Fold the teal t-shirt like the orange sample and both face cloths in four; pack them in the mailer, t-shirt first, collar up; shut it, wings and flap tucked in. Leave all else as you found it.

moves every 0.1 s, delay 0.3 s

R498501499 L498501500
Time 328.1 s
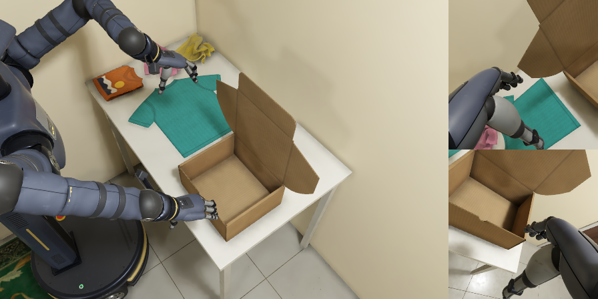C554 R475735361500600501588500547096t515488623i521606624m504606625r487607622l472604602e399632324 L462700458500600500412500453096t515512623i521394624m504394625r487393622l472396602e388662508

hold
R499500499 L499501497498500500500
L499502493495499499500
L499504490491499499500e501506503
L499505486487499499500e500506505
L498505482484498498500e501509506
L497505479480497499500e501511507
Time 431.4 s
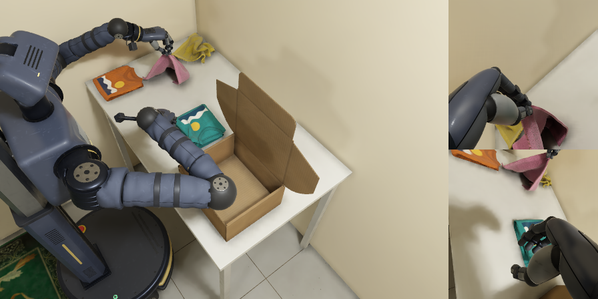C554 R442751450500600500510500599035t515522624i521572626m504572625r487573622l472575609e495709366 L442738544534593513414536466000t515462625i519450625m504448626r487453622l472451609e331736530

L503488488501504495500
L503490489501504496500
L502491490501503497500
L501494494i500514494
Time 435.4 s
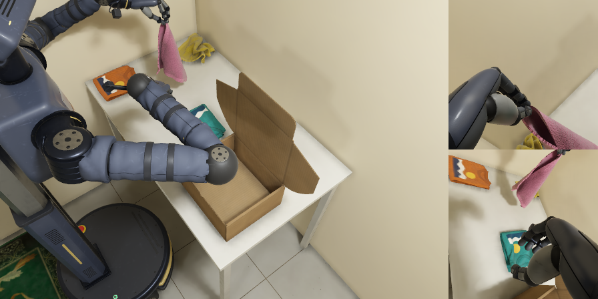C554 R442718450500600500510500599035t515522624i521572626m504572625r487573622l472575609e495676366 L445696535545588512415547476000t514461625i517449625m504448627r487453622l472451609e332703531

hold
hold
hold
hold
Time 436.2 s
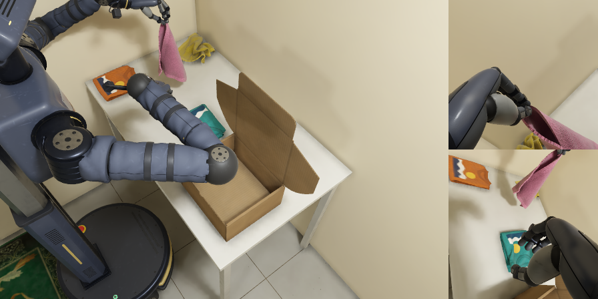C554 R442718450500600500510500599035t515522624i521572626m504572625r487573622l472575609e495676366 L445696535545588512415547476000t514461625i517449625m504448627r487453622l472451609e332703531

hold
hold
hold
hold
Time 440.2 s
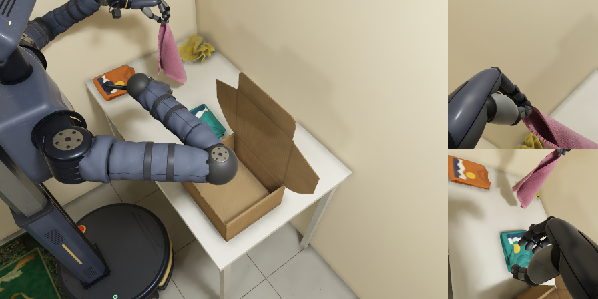C554 R442718450500600500510500599035t515522624i521572626m504572625r487573622l472575609e495676366 L445696535545588512415547476000t514461625i517449625m504448627r487453622l472451609e332703531

R502507513500503500500t500477500i500522499m500520500r500520500l500521497 L503500503500497500500
R502508514500503500500t500475500i500522500m500524500r500522500l500520494 L503500503500497500500
R502509515500504500500t500481499i500518499m500519500r500517499l500513494 L503499503500497500500
R502509516500505500500r500511499 L503499503500497500500
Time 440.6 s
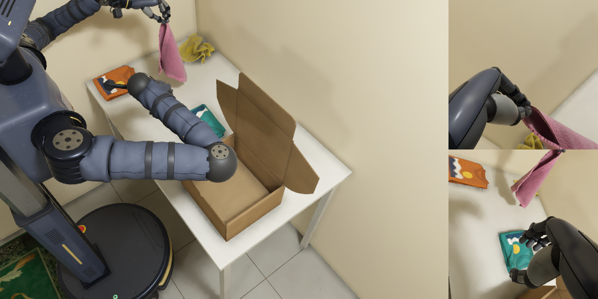C554 R443720453500600500513500599054t515512624i521582626m504582625r487582622l472586610e495677369 L445696536545588513416547474000t514461625i517449625m504448627r487453622l472451609e333703531

R502510517500505500500r500506499 L503500503500496501500
R503511519500505500500 L503500504500496501500
R503512519500505500500 L504499504500496500500
R503513519500505500500 L504499504500495500500
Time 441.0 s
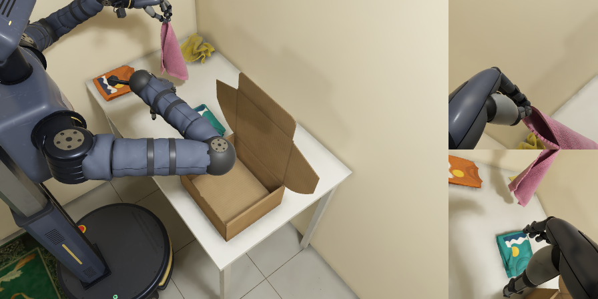C554 R443723459500600500518500598096t515490624i521603625m504603626r487601622l473600604e494680375 L446695537544588515417547471000t514461625i517449625m504448627r487453622l472451609e335704531

R503514520501505500500 L504499504500495500500
R503514521501506500500 L504499504500495501500
R503515521500506500500 L505499505500495501500
R503515521500506500500e493506519 L505500505500495500500
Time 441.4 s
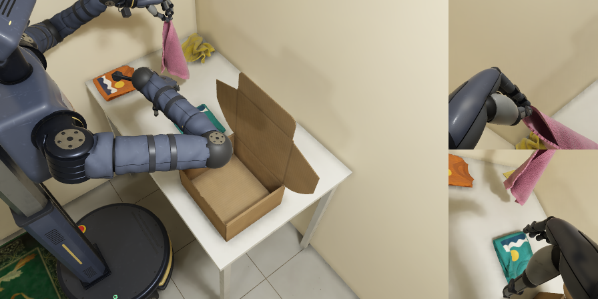C554 R445729468500600500527500596096t515489624i521604625m504604625r487605621l473601604e492684383 L448695540542589518419546464000t514461625i517449626m504447627r487453622l472451609e339705531

R503516521500506499500 L505500505500495500500
R504516521501506499500 L504499505500495501500
R504517521501507500500 L504499504500495501500
R504518521500507500500 L505499504500495500500
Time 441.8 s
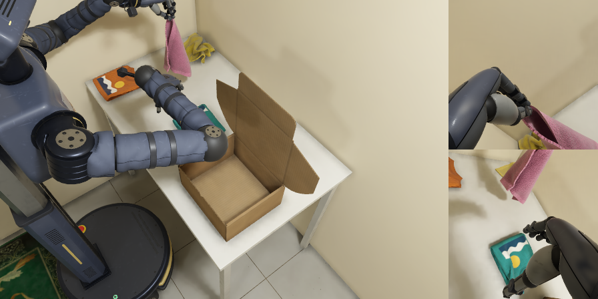C554 R446735476499600500534501594096t515489624i521604625m504604625r487605621l473601604e489688390 L450695542541589520421546459000t514461625i517449626m504447627r487453622l472451609e343706531

R504518521500506500500 L505499505500495500500
R504518521500506500500 L504499505500495500500
R504518521501506500500 L504499504500495500500
R504519521501506500500 L504500504500495501500
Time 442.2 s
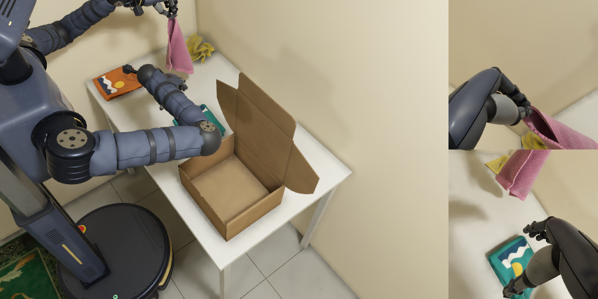C554 R448744487500600500544500590096t515489624i521604625m504604625r487605621l473601604e485692398 L452695544538589524424545452000t514461625i517449625m504447627r487453622l472451609e347707530

R504519522500506500500e487506518 L505500504500496501500
R505519522500506500500 L505499504500496500500
R505519522500506499500 L504499505500496500500
R504519521501505499500 L503500504500496501500
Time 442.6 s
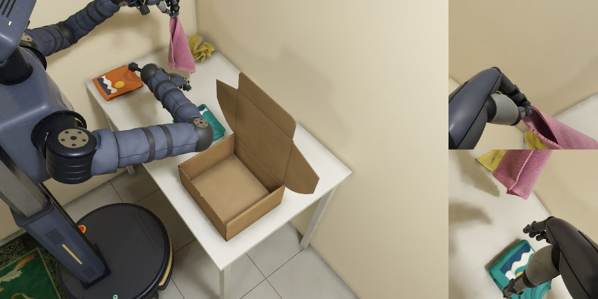C554 R450752496499600500552500585096t515489624i521604625m504604625r487605621l473601604e480697405 L454695546535590526428544447000t514461625i517449626m504447627r487453622l472451609e352707530

R504519519501505500500 L503500503500496501500
R504519516500505500500 L503499503500496500500
R503519512500505500500 L503499503500496500500
R502519509501505500500 L503499503500497500500
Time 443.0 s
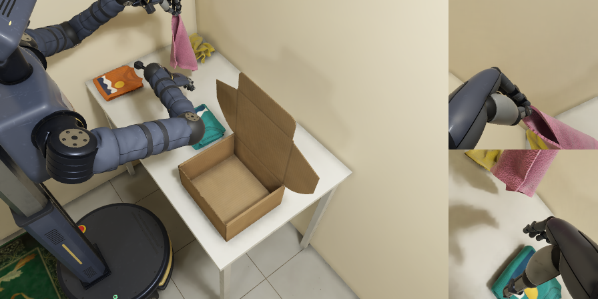C554 R452760506500600500559500581096t515489624i521604625m504604625r487605621l473601604e473700413 L455695548533590528431543442000t514461625i517449626m504447627r487453622l472451609e355707530

R501519506501504499500 L503499502500497500500
R501519503e487516501 L502499502
R500519502500501500500 L501500501500499500500
R500519501
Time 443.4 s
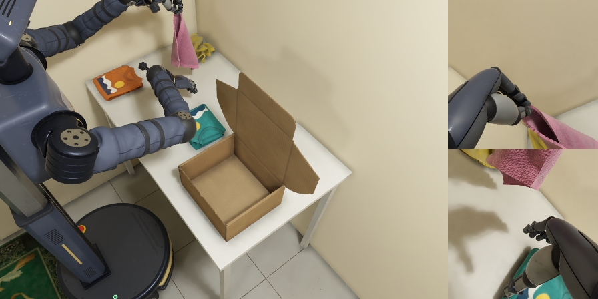C554 R453768511499600500564501576096t515489624i521604625m504604625r487605621l473601604e467705417 L457695550532590529433543439000t514461625i517449626m504447627r487453622l472451609e358707530

R500517501
R500517500
R500516500
R501513499
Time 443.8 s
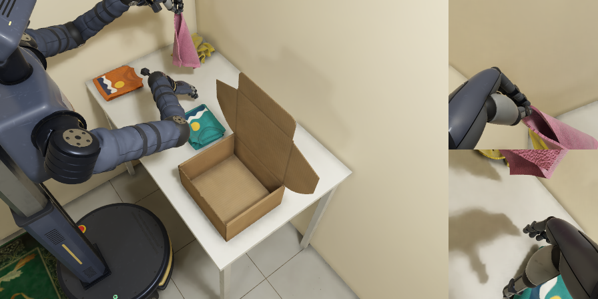C554 R453776512500600500566501575096t515489624i521604625m504604625r487605621l473601604e462710418 L457695550531590530435543438000t514461625i517449626m504447627r487453622l472451609e359707529

R502507497
R504502494
R506500491
R507500489
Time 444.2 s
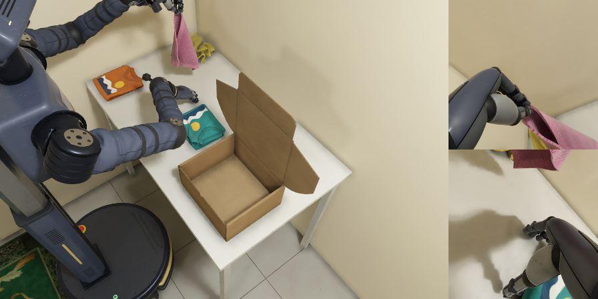C554 R453783512500600500566500575096t515489624i521604625m504604625r487605621l473601604e459713418 L457695550531590530435543438000t514461625i517449626m504447627r487453622l472451609e359707529

R508500488
R509500488
R509500488
R509500487e512497488
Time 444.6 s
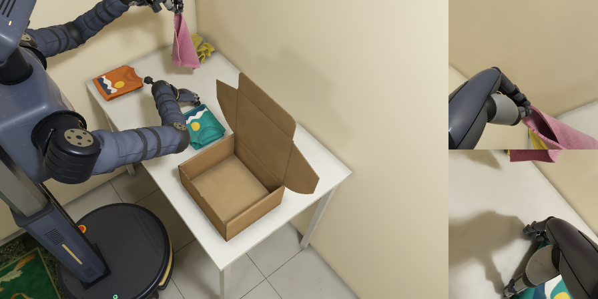C554 R455784509500600500566500575096t515489624i521604625m504604625r487605621l473601604e461714415 L457695550531590530435543438000t514461625i517449626m504447627r487453622l472451609e359707529

R510500486
R510500487
R509500487
R508500487
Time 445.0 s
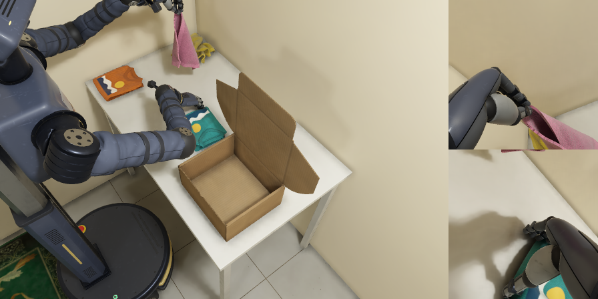C554 R460784503500600500566500575096t515489624i521604625m504604625r487605621l473601604e466714410 L457695550531590530435543438000t514461625i517449626m504447627r487453622l472451609e359707529

R508500488
R507500489
R506500491
R505500493
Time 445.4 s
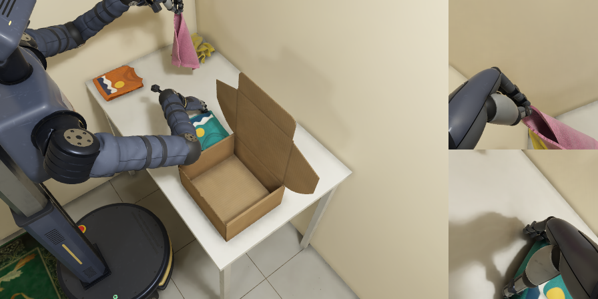C554 R463784498500600500566500575096t515489624i521604625m504604625r487605621l473601604e470713404 L457695550531590530435543438000t514461625i517449626m504447627r487453622l472451609e359707529

L500499500
R501500499
hold
hold
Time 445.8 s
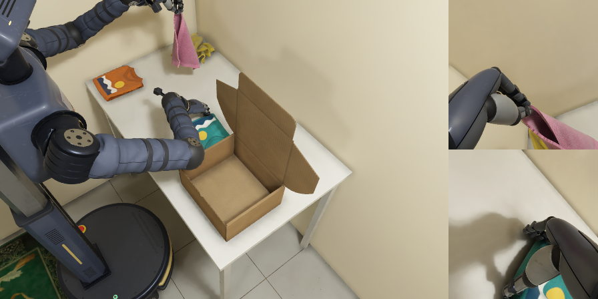C554 R467784494500600500566500575096t515489624i521604625m504604625r487605621l473601604e473713400 L457695550531590530435543438000t514461625i517449626m504447627r487453622l472451609e359707529

hold
hold
hold
hold
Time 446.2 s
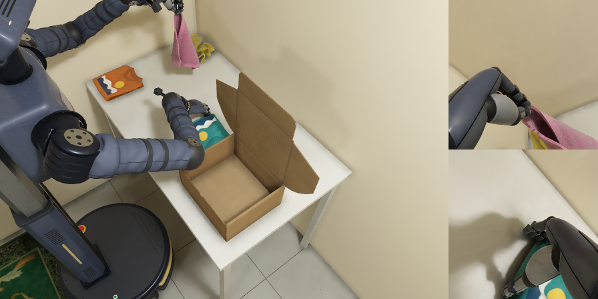C554 R467784494500600500566500575096t515489624i521604625m504604625r487605621l473601604e473713400 L457695550531590530435543438000t514461625i517449626m504447627r487453622l472451609e359707529

hold
hold
hold
R496497505t500509501i500491501m500494500r500492500l500494503
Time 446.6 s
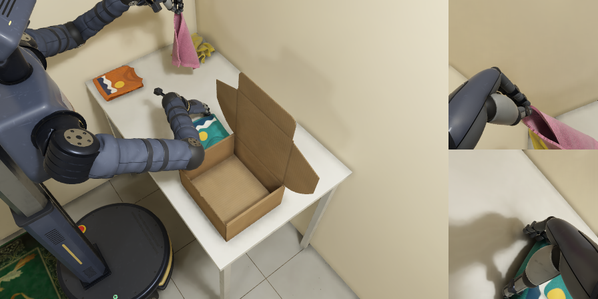C554 R467784494500600500566500575096t515489624i521604625m504604625r487605621l473601604e473713400 L457695550531590530435543438000t514461625i517449626m504447627r487453622l472451609e359707529

R492494510t500514501i500486501m500488500r500487500l500490505
R493491511502500502500t500513500i500487500m500488500r500487500l500490504e498496508
R496489509504501504500t500510500i500490500m500488500r500487500l500490503e502495502
R498486507506502505500t500511500i500490500m500488500r500487500l500488501
R499483505506502506500t500514500i500489500m500488500r500488500l500487500
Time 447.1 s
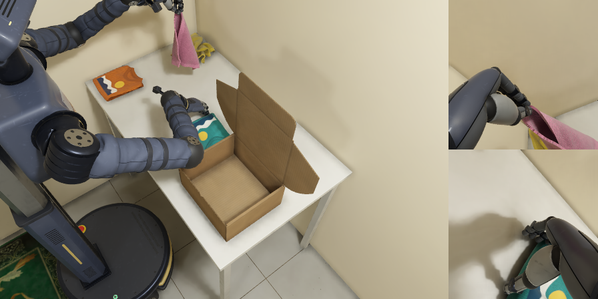C554 R465783496500600500566500575085t515497625i521595626m504599625r487597621l473596607e472713402 L457695550531590530435543438000t514461625i517449626m504447627r487453622l472451609e359707529

R500480504506502507500t500512500i500490500m500488500r500488500l500489500
R501478505507502508500t500510500m500489500r500495500l500496500
R501479505508502508500t500502500i500494500m500495500r500495500l500497500
R501481505508502508500t500503500i500495500m500496500r500497500
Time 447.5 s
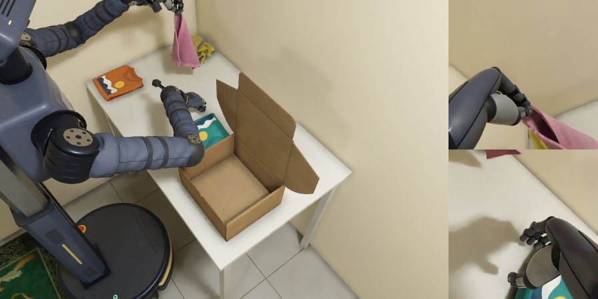C554 R463777499493599507568500574056t515512625i521582626m504583626r487581621l473580609e473712401 L457695550531590530435543438000t514461625i517449626m504447627r487453622l472451609e359707529

R500482505509502508500t500503499i500496499
R500482505509502508500t501513498i500493499m500495499e505499491
R500483505509503508500t500501500i499500500m500499500e505499491
R500483505509503508500i500501501
